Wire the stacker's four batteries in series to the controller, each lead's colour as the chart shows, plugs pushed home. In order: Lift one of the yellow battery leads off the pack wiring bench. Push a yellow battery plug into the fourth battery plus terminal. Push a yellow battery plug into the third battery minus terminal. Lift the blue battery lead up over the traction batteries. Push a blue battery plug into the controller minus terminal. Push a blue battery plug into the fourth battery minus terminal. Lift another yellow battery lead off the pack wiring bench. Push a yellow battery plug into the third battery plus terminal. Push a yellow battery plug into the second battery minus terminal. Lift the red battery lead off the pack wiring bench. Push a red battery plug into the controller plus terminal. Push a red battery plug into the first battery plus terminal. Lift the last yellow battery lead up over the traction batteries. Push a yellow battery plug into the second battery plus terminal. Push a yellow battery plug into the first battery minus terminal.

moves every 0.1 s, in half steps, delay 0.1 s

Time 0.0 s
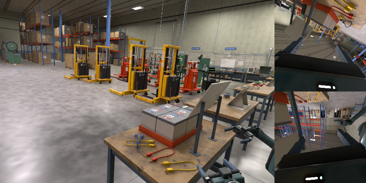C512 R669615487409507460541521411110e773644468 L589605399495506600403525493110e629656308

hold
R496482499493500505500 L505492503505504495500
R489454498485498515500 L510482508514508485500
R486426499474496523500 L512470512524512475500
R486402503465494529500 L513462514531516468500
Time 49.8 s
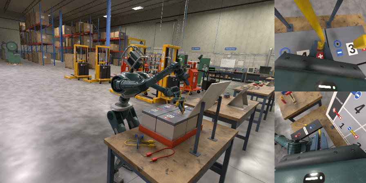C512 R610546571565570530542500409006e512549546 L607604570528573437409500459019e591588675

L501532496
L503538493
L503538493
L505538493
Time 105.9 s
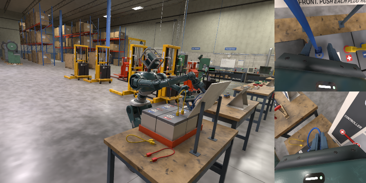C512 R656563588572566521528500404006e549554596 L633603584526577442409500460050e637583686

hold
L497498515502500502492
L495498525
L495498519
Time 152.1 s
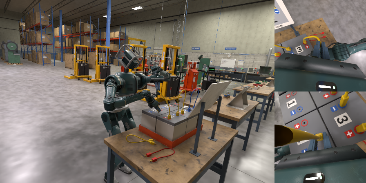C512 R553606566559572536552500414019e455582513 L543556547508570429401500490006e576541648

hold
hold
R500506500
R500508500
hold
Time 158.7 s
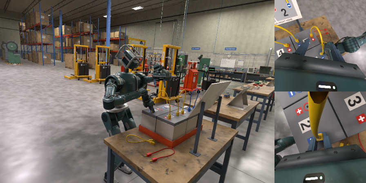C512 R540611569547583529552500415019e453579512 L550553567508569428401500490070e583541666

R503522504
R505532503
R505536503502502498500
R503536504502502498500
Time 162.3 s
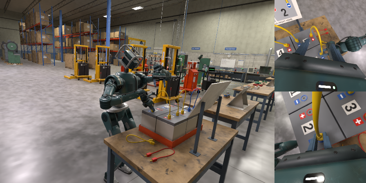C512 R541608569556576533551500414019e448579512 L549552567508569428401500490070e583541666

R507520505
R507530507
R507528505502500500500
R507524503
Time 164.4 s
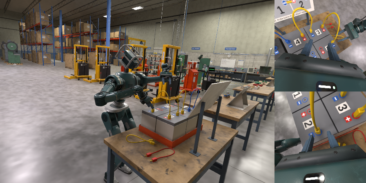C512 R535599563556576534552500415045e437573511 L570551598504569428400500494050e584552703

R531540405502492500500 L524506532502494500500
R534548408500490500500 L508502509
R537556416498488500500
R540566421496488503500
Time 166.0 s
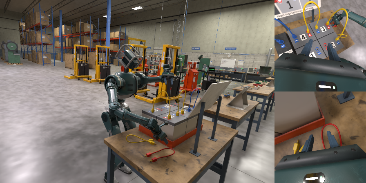C512 R560646510553577536557500418045e463592519 L577553609507569428401500490050e581554711

R511516504500498500500
R520532508
R523540514500498500500
R521538512500498500500
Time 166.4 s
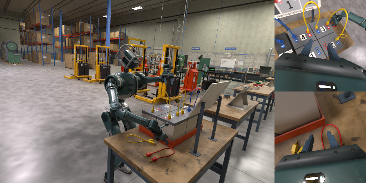C512 R562650510552577537557500418045e466593520 L577553609507569428401500490050e581554711

R516538509500498500500
R509538506
R505532503
R502522502
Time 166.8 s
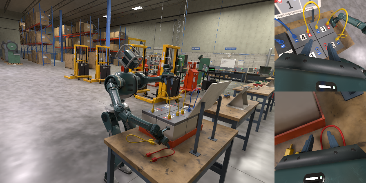C512 R565658513552577538558500419045e472597524 L577553609507569428401500490050e581554711

R500510500
hold
hold
R500502500500500500460
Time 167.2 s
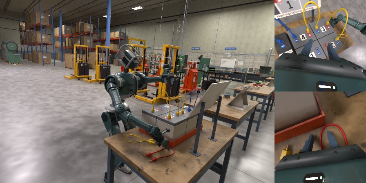C512 R566661513552577538558500419045e473598526 L577553609507569428401500490050e581554711

R500504500500500500460
R500502500500500500460
R500500500500500500466
hold
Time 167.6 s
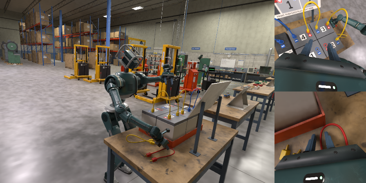C512 R565661513552577538558500419025e473598526 L577553609507569428401500490050e581554711

hold
hold
hold
R500496498
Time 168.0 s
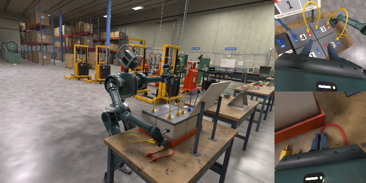C512 R565661513552577537558500419006e473598526 L577553609507569428401500490050e581554711

R497490496e494490491
R495478495
R494468491
R492458487
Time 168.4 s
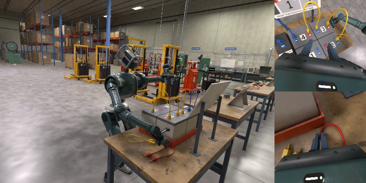C512 R565658512552577537558500419006e472596524 L577553609507569428401500490050e581554711

R489448484500502500500
R484436481
R479428475
R476420468502502500500
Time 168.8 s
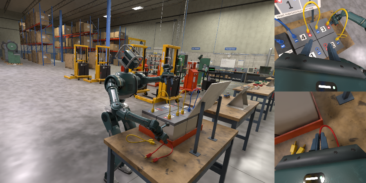C512 R562646508553577537557500418006e467592520 L577552609507569428401500490050e581554711

R473416462502504500500
R467414455e472458479
R462414450500504500500e470456479
R457418447500504500500e470460483
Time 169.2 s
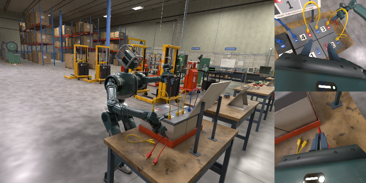C512 R556628499554576536556500417006e461585515 L577553609507569428401500490050e581554711

R454420441502504498500e475464486
R454422438502504498500
R452426438500504500500
R454426441500504500500
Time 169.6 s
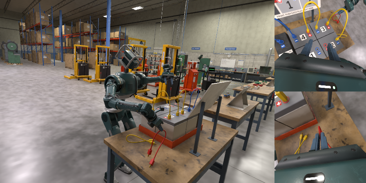C512 R546611487556576534553500415006e455577512 L577552609507569428401500490050e581554711

R457424445500506500500
R464424452500508500500
R469424457500508500500
R475428462500512500500
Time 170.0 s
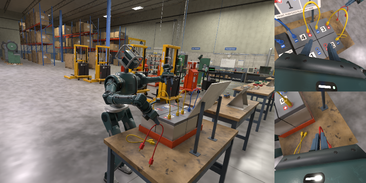C512 R537595475558575532549500413006e455569511 L577552609507569428401500490050e581554711

R479432465500516500500
R479440463500518500500
R479446463500522500500
R479456463500524500500
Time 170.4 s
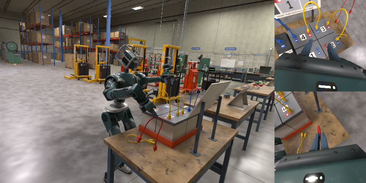C512 R532581467561575525538500407006e455562510 L577553609507569428401500490050e581554711

R478464461500526500500e482478499 Le500502500
R476476460500528500500 Le498494502
R477484462500528500500 L500500500
R477492464500524500500
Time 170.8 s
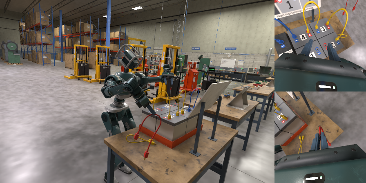C512 R527574459565575513519500402006e452557510 L577553609507570428401500490050e581554711

R477496466500520500500
R480498471500516500500
R483498477498514500500
R489498484498510500500
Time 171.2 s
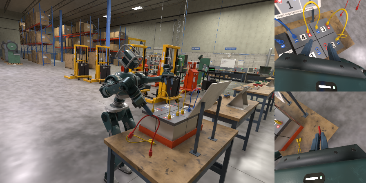C512 R523573452566575503505500400006e449557510 L577552609507569428401500490050e581553712

R492500491
R497500494500502500500
hold
hold
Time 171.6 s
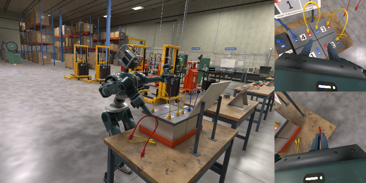C512 R522573450566575500501500400006e448557510 L577552609507569428401500490050e581553712

hold
hold
hold
hold
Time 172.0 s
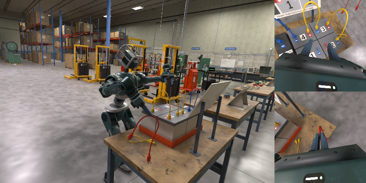C512 R522573450566575500501500400006e448557510 L577552609507569428401500490050e581553712

B499503502
B497508505
B494514510
B491520514
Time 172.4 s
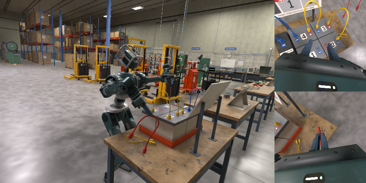C512 R524574453566575501502500400006e449557511 L578553612508570429401500489050e581553714

B489525517
B488529519
B487532522
B485535524
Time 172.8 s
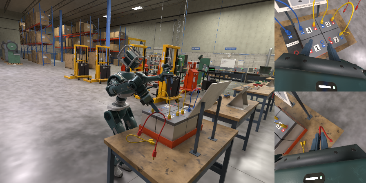C512 R536573468566575505507500400006e458557521 L581552630512570429401500483050e579553730

B485536524
B485535524
B486533523
B486531521
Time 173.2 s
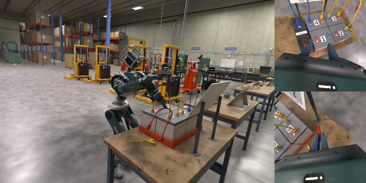C512 R552573490565575509514500401006e469557537 L585552654517569430403500476050e576553754

B488528519
B490524517
B492519513
B494513509
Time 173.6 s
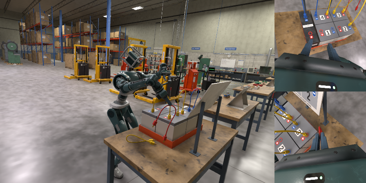C512 R562573507565575513520500402006e478557551 L586552673521569431404500471050e571553774

B497507505
hold
hold
hold
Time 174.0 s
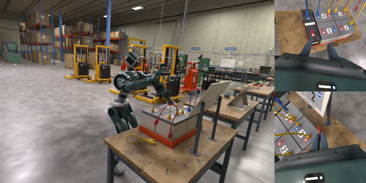C512 R564573511564575514521500402006e480557555 L587553678522569431405500470050e570553779

hold
hold
hold
hold
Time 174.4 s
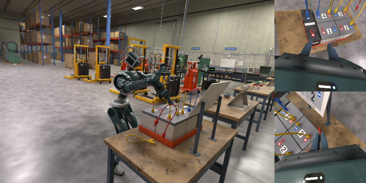C512 R564573511564575514521500402006e480557555 L587552677522569431405500470050e570553779

hold
hold
hold
hold
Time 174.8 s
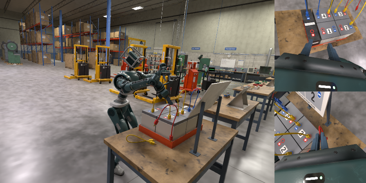C512 R564573511565575514521500402006e480557555 L587552677522569431405500470050e570553779

R496496503
R493492507
R490484512
R485478519500498498500
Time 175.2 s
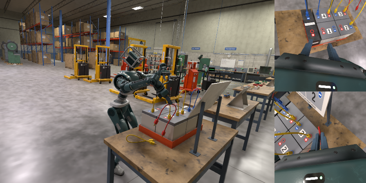C512 R564572512564575514521500402006e479557554 L587552677522569431405500470050e570553779

R480470526502496498500
R474464533502496498500
R469454540502496498500
R464448545502496498500
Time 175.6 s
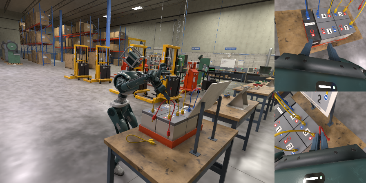C512 R559565518565574515523499403006e472557553 L587553677522569431405500470050e570553779

R461438552502496498500
R456432559501494496500
R451428564501494496500
R449426565503494495500
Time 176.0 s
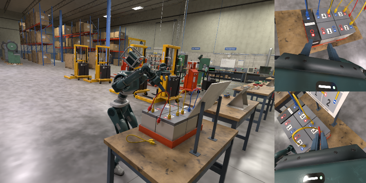C512 R550552530567572517526499403006e463556553 L587553677522569431405500470050e570553779

R451426566503494495500
R454424568501492496500
R454424570502494498500e488478502
R456426571504494497500
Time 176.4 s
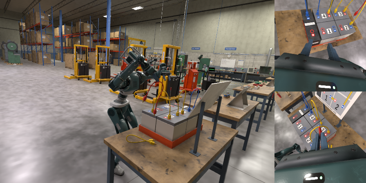C512 R539536544568570521530499405006e457554553 L587552677522569431405500470050e570553779

R459426573503494495500
R465428574501494496500
R474430578502494498500
R483434581502494498500
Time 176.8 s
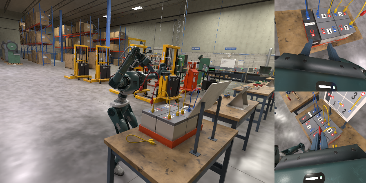C512 R531521560570568524533500406006e457549553 L587552677522569431405500470050e570553779

R495442582
R507448580502496498500e534464508
R521458579
R535466577502498498500
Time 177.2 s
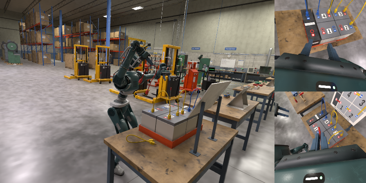C512 R531509577570566527536500407006e464542555 L587553677522570431405500470050e570553779

R551478574
R562486570
R573498566500502500500
R581506560
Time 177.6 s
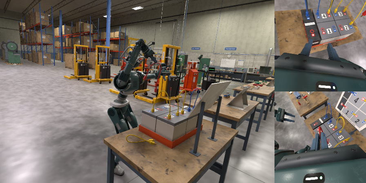C512 R542504593570566527536500407006e475536558 L587552677522569431405500470050e570553779

R588516555500502500500e553484521
R593520550500502502500
R594524545
R596528545498502500500
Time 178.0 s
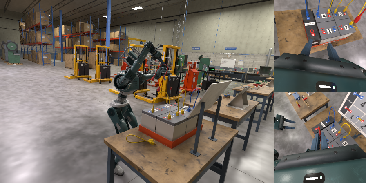C512 R558507603570567526535500406006e487532562 L587553677522570431405500470050e570553779

R596532543498500500500
R594534543 L502502498
R592534544500496502500 L514516489502500500500
R592534546498494502500 L528532476502498502500
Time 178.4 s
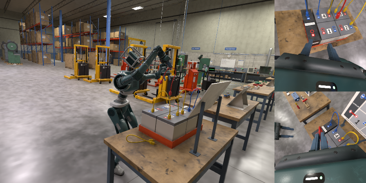C512 R581515614569568526535500406006e501532569 L587553677522569431405500470050e570553779

R592536548498492500500e555500543 L540546464504496501500
R591538550500490500500 L548554454504496501500
R584536547500490500500 L552556450504494501500
R580538548500488500500 L551556448504492501500
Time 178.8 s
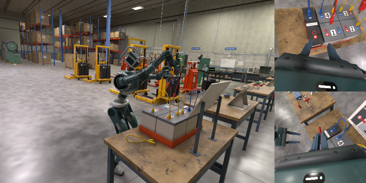C512 R601522625566569530541500409006e513532579 L596563669522572434405500467050e574556773

R574536545500486500500 L550552444504492499500
R564530539500488500500 L550552442504494501500
R553526533500488500500 L548550442504494501500
R544522530498490498500 L546548442504494501500
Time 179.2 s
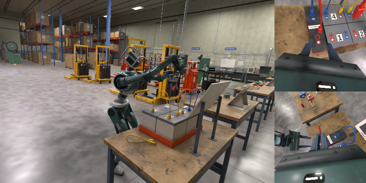C512 R616530634562570536550501413006e524535591 L607574656524574438407499463050e579559761

R535518524500492498500 L539542450504494501500e514502444
R526514520500494500500 L531532462504496499500
R519508513500494500500 L519514480
R512502508
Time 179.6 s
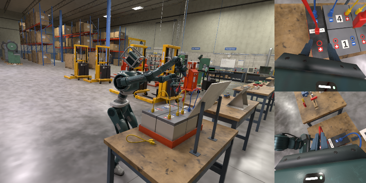C512 R623534639560570540555500417006e529536599 L615582647526577441408500460050e582561750

R505500503 L500500500
hold
hold
hold
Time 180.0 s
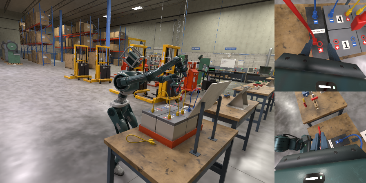C512 R624534640560569540556500417006e530535602 L615583646526576441408500460050e582561749

hold
hold
hold
hold
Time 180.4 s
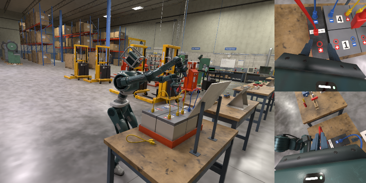C512 R624534640560569540556500417006e530535602 L615583646526576441408500460050e582561749

hold
hold
hold
hold
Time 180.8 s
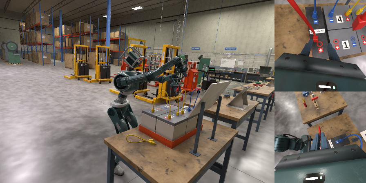C512 R624534640560569540556500417006e530535602 L615583646526576441408500460050e582561749

hold
hold
hold
hold
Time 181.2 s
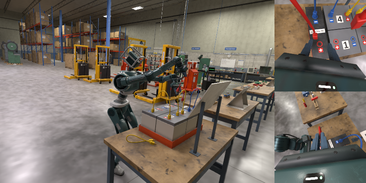C512 R624534640560569540556500417006e530535602 L615583647526576441408500460050e582561749

hold
hold
hold
hold
